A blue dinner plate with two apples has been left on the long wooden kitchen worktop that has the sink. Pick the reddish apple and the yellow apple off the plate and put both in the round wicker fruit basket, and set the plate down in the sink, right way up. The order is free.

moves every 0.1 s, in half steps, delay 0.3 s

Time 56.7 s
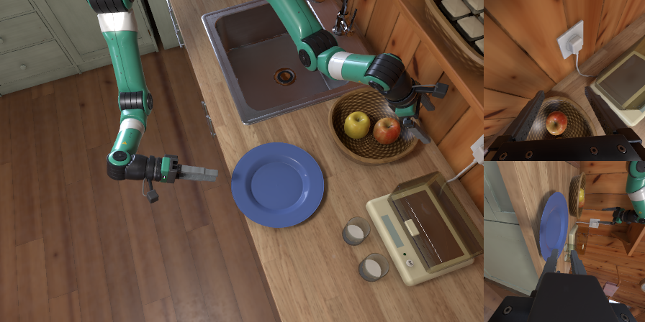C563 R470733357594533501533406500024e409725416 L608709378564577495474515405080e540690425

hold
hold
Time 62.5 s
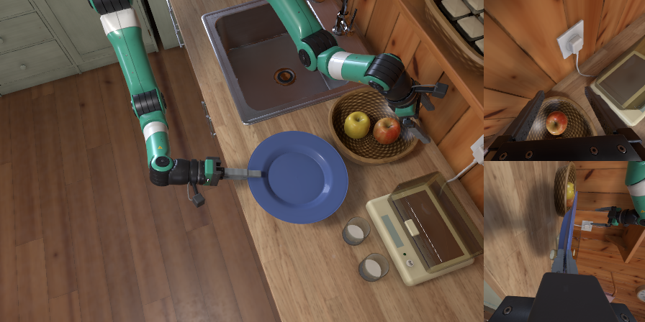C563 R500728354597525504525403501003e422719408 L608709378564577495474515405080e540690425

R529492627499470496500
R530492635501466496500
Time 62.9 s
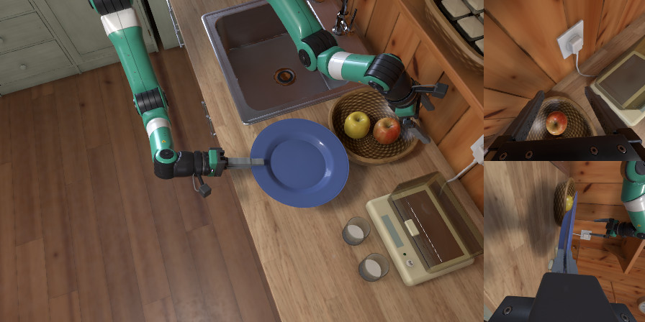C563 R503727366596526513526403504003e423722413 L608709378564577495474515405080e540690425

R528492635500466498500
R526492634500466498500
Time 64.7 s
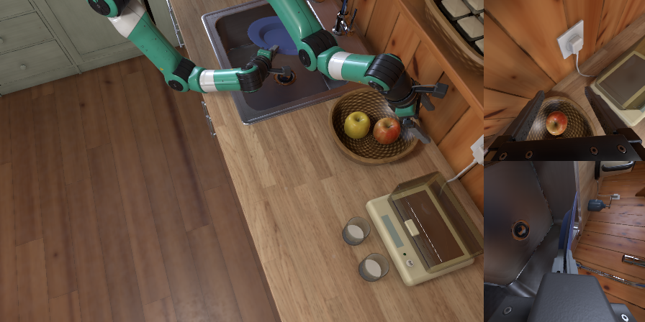C563 R516739476531545584515411543003e442726442 L608709378564577495474515405080e540690425

R502602527494490501500
R500600522494492501500
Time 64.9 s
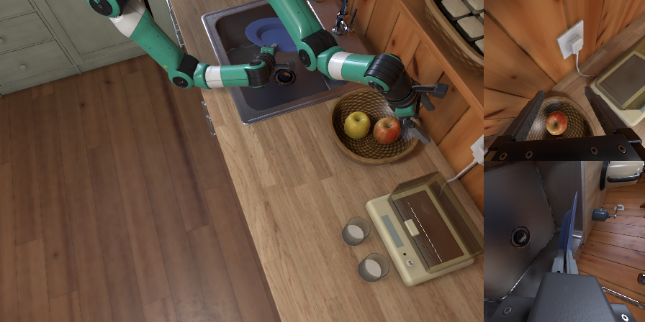C563 R516747483523548584512413547003e444726444 L608709378564577495474515405080e540690425

R501588516494494501500
R501566508
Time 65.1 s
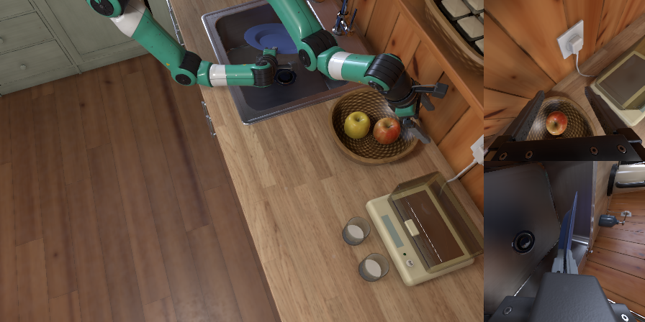C563 R516756487518552584511414551003e446725446 L608709378564577495474515405080e540690425

R500546502
R500532500
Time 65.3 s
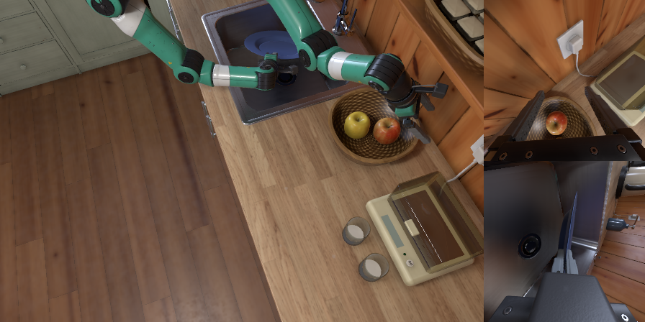C563 R516766490516554583510416553003e448724447 L608709378564577495474515405080e540690425

R500522500504500499510
R500510500504500499509
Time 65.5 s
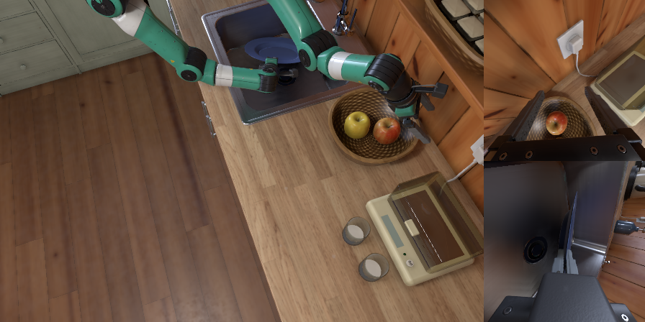C563 R516773491514557581510417556003e450723447 L608709378564577495474515405080e540690425

R498504498502500500500
hold
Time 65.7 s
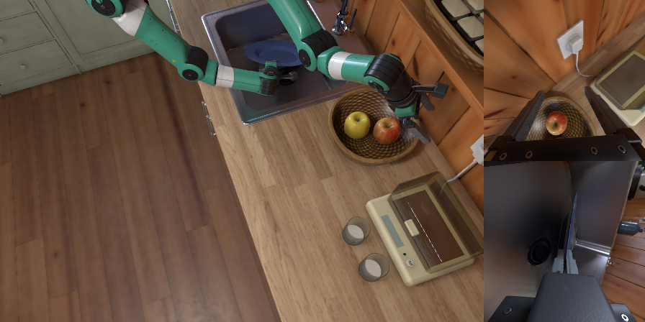C563 R516777491514557581510418556003e451722447 L608709378564577495474515405080e540690425

R500500500500500500505
R500502498496500501500
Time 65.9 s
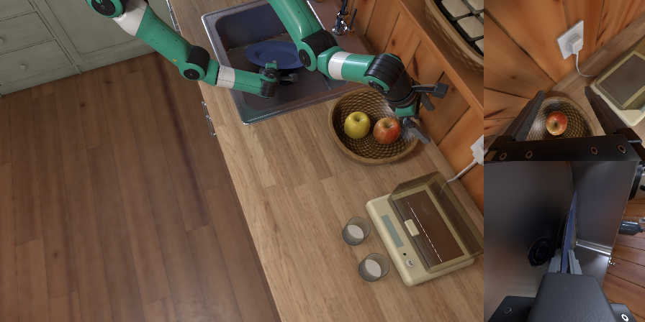C563 R516778491515556582509417555013e452721447 L608709378564577495474515405080e540690425

R499512494492500501513
R498524488488500502500
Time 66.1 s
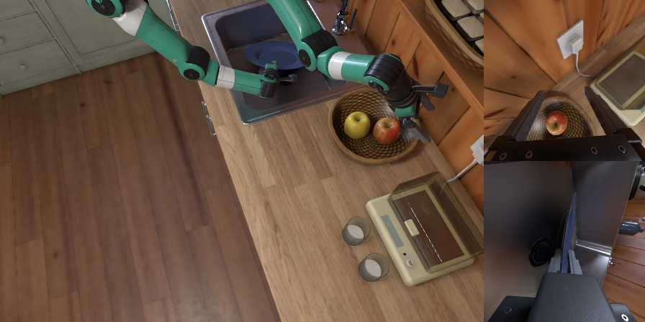C563 R516778491515556582510417555013e452721447 L608709378564577495474515405080e540690425

R497534483488500502508
R497538481485500504500
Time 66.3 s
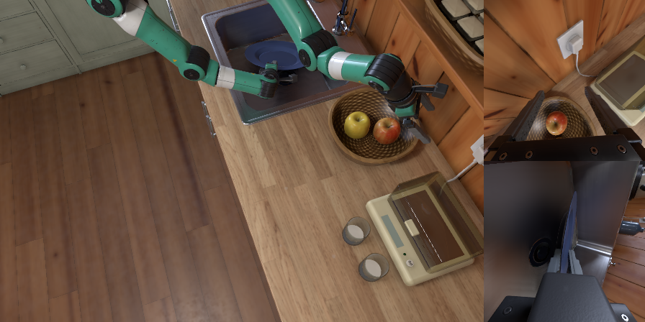C563 R516778491515556581510417555018e452721447 L608709378564577495474515405080e540690425

R497536481483500503508
R499534482483500503500
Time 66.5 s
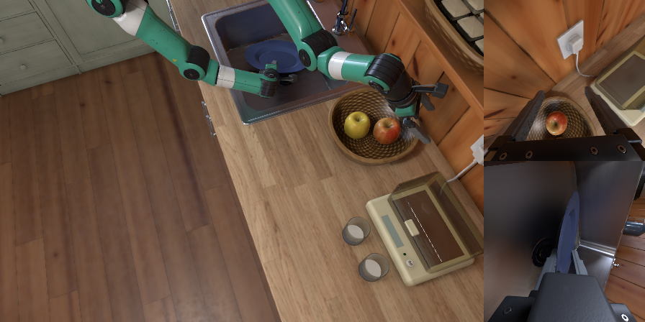C563 R516780490514559579510419558026e452721447 L608709378564577495474515405080e540690425

R499532484483500503505
R498530486484500501500
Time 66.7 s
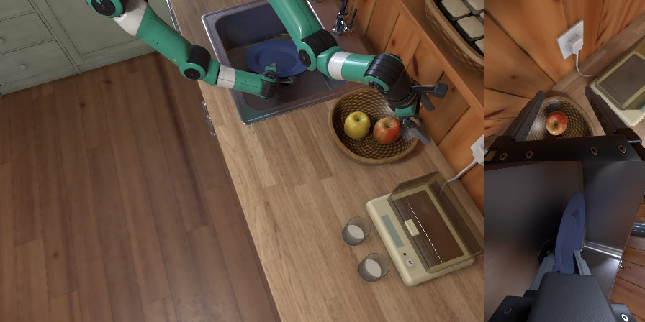C563 R516784488514563577511422562034e453721447 L608709378564577495474515405080e540690425

R498526488486500502503
R498524488488500502500
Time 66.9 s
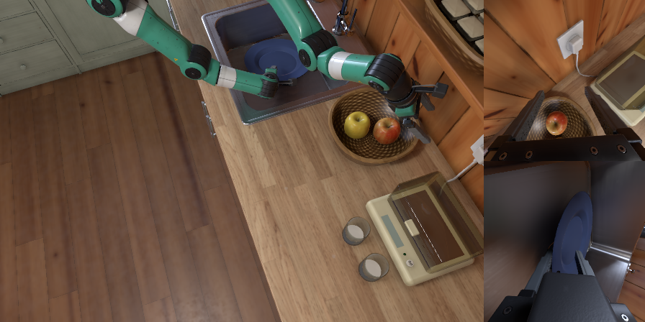C563 R515787487513567573512426566042e453720447 L608709378564577495474515405080e540690425

R500520490489500502500
R500516490
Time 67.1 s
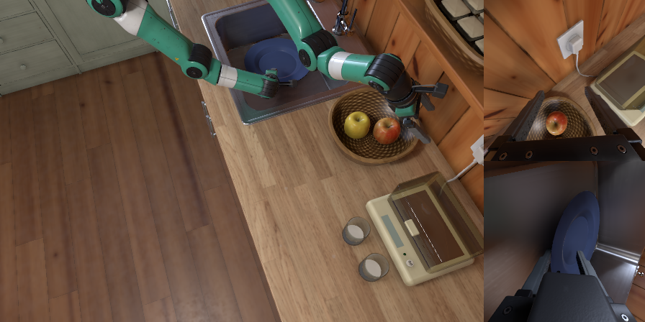C563 R515790485512570570512429569048e454720447 L608709378564577495474515405080e540690425

R499510492
R499504494498500500500
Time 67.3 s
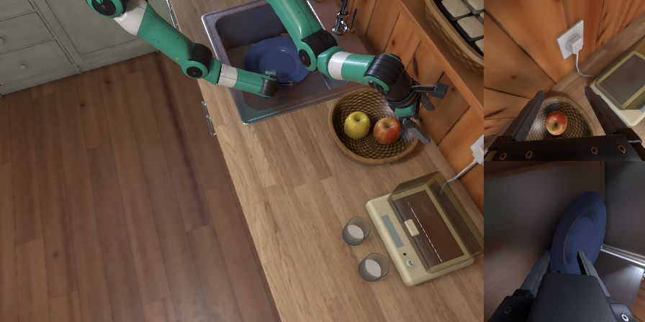C563 R515792484512573567513432572051e454720448 L608709378564577495474515405080e540690425

hold
hold
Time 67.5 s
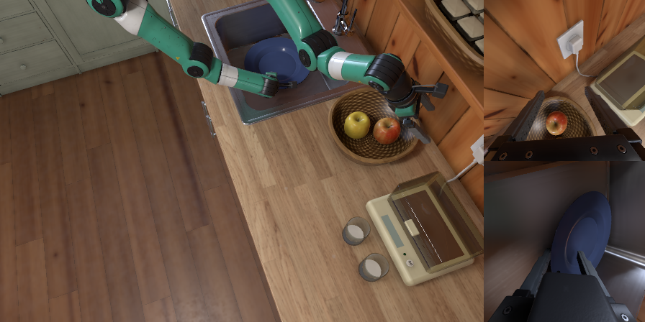C563 R515794483511575565513434574051e455719448 L608709378564577495474515405080e540690425

hold
R498484486
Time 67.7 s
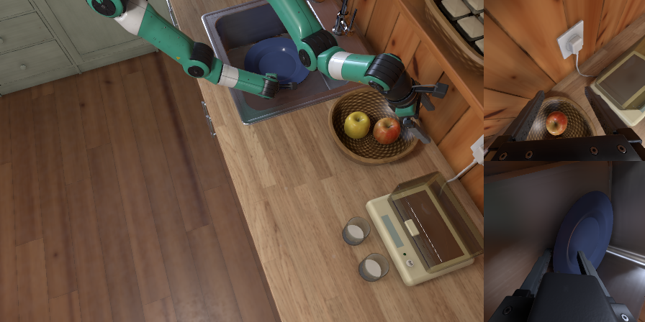C563 R515794482512575565513434574051e455719448 L608709378564577495474515405080e540690425

R496462473500502500530
R496434465500508500500
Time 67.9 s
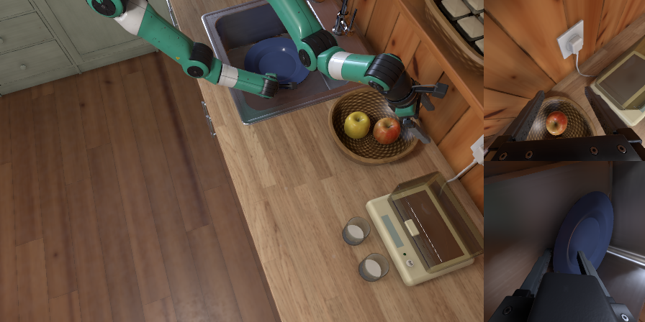C563 R515794483511576565513434574051e455719448 L608709378564577495474515405080e540690425

R497412469502516500500
R501392480502526500500
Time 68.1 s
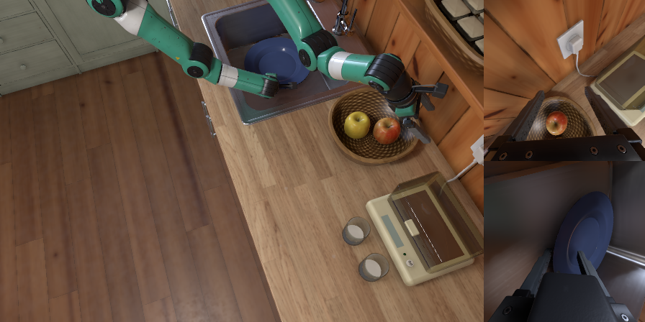C563 R515794482511575565513434574051e454720448 L608709378564577495474515405080e540690425

R502380488502532500500
R503374494502536500500
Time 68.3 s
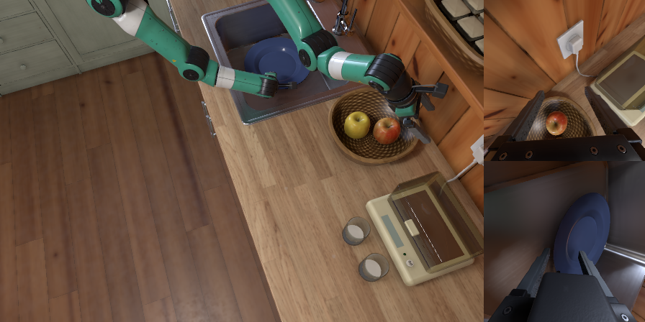C563 R514788479513576564514435574063e450722447 L608709378564577495474515405080e540690425

R505372497502536500500
R507372497504538501500
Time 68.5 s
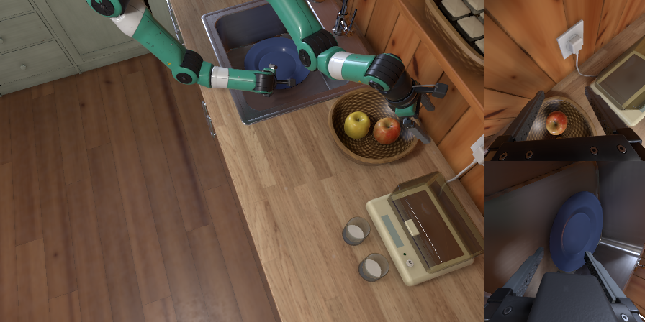C563 R514779476518575563519434573080e445726447 L608709378564577495474515405080e540690425

R505378497504536501500
R503398496504530501500
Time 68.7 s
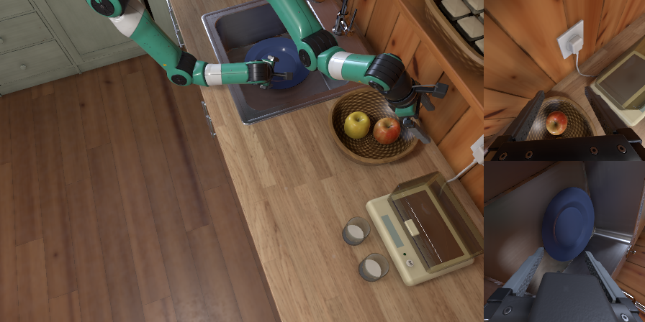C563 R515767475525575561527434570080e441728447 L608709378564577495474515405080e540690425

R502424498502522500500
R504456501502512500500
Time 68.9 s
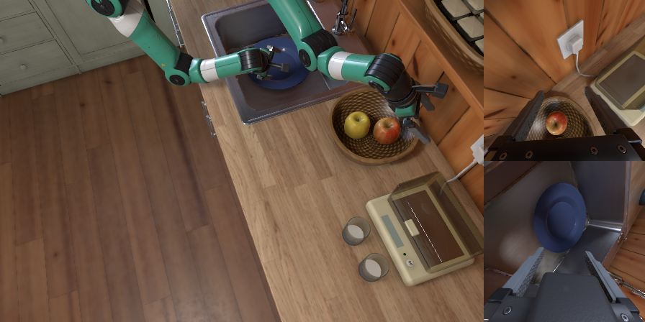C563 R515755475532575558536434566080e440728448 L608709378564577495474515405080e540690425

hold
R500496500
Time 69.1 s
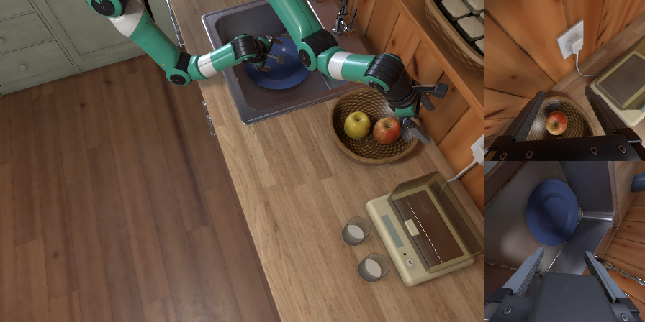C563 R515745475538575554542434561080e440728448 L608709378564577495474515405080e540690425

hold
hold
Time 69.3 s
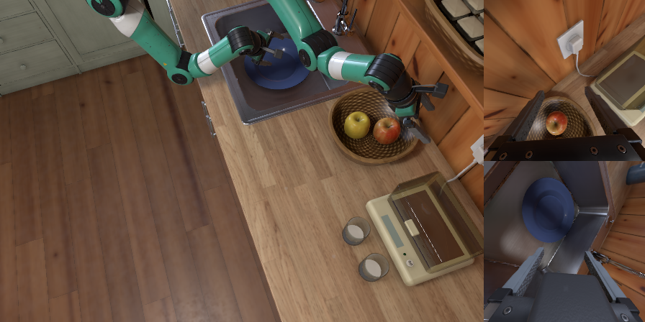C563 R516740474541575552546433559080e442727448 L608709378564577495474515405080e540690425

hold
hold
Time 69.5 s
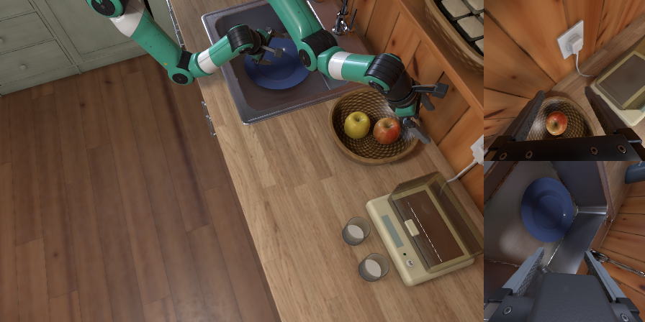C563 R516740475541574553546433559080e442727448 L608709378564577495474515405080e540690425

hold
hold
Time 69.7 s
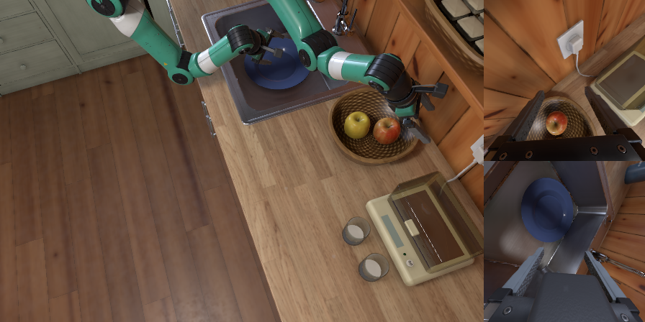C563 R516740474541574553546433559080e442727448 L608709378564577495474515405080e540690425

hold
hold
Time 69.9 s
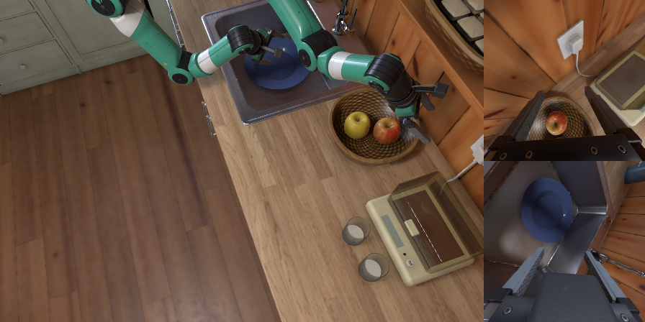C563 R516740474541574553546433559080e442727448 L608709378564577495474515405080e540690425

hold
hold
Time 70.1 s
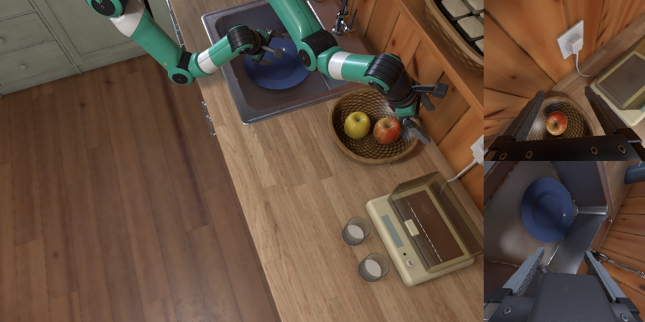C563 R516740474541574553546433559080e442727448 L608709378564577495474515405080e540690425

done
